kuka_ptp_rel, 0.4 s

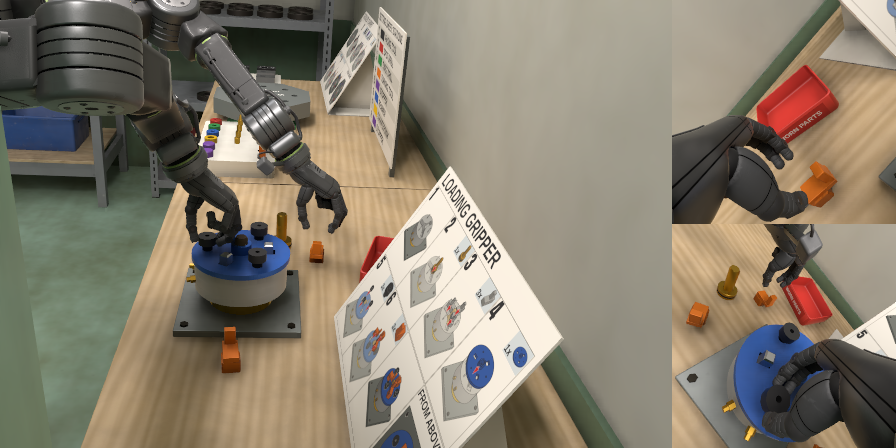R joints 104 19 -119 116 62 -61 95, 442 3 982, -18 -3 -98, 96 22 -18, 25, tips 12 20 105, 20 58 105, 6 58 105, -8 33 54, -18 33 49. L joints 93 34 -121 86 55 -40 69, 624 157 933, 0 2 -100, -99 15 0, 32, tips 13 -17 104, 20 -62 105, 5 -61 105, -8 -34 56, -18 -32 50. Torso joints 789. Base. Camera 538 -916 1447, 10 90 -43, 99 -7 7

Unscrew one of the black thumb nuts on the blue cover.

R: PTP_REL {A1 3.33, A2 4.64, A3 -4.79, A4 -0.18, A5 2.13, A6 22.18, A7 -37.46}
R: GRIP(7.3)
R: SET_thumb({thumb_x 2.2, thumb_y 12.2, thumb_z -3.8})
R: SET_index({index_x -1.0, index_y -4.4, index_z -1.9})
R: SET_middle({middle_x -1.0, middle_y -4.3, middle_z -1.8})
R: SET_ring({ring_x 0.0, ring_y -0.1, ring_z -2.4})
R: SET_little({little_x -0.6, little_y 0.2, little_z -2.1})
L: PTP_REL {A1 0.00, A2 -0.06, A3 0.00, A4 -0.08, A5 0.09, A6 0.00, A7 -0.07}
L: GRIP(32.3)
